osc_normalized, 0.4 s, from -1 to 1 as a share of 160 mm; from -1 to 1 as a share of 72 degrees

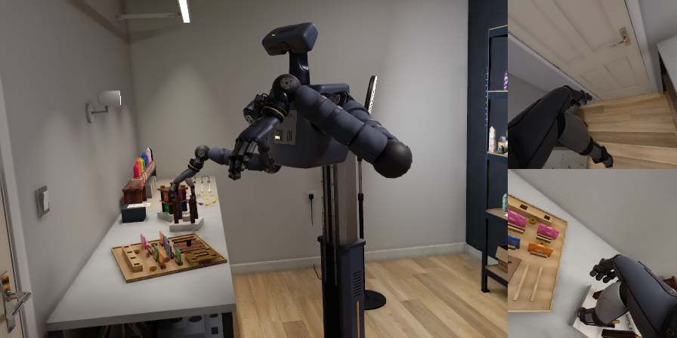R 232 -646 176, -3 0 -100, 85 -52 -3, 61, tips 15 11 124, 21 87 125, 4 87 125, -13 89 121, -28 80 109. L 457 320 435, 0 0 -100, -100 0 0, 96, tips 15 12 123, 21 -106 124, 4 -106 125, -13 -107 122, -28 -104 102. Base. Camera 1071 1307 625, -52 -84 -16, -84 54 -6

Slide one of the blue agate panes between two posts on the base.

[0.422, 0.407, -0.157, 0.017, 0.062, 0.159, 0.43, -0.001, 0.059, 0.000, 0.000, -0.085, -0.001, 0.000, -0.091, 0.001, 0.000, -0.091, -0.002, 0.004, -0.052, 0.002, 0.000, 0.000, 0.000, 0.000, 0.000, 0.000, -1.00, 0.000, 0.000, 0.000, 0.000, 0.000, 0.000, 0.000, 0.000, 0.000, 0.000, 0.000, 0.000, 0.000, 0.000, 0.000, 0.000, 0.000, 0.000]
